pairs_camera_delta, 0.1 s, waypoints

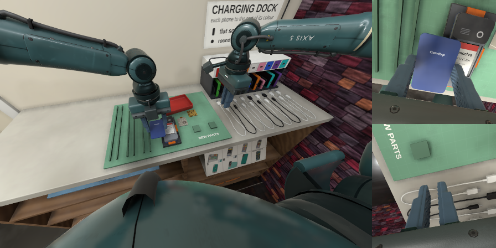R 147 -79 462, 0 67 74, -27 -72 65, 12. L -103 9 436, 1 68 74, 96 -20 17, 49. Base. Head -15 47. Camera 394, 0 -68 -74

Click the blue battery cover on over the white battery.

R: position x=+0 y=+0 z=+1 | L: position x=+6 y=+4 z=-4 rotation rx=+0.1 ry=-0.2 rz=-0.1 grip=-10 | base forward=+0 left=+0 turn_left=+0.0 | head pan=+0.6 tilt=-0.2
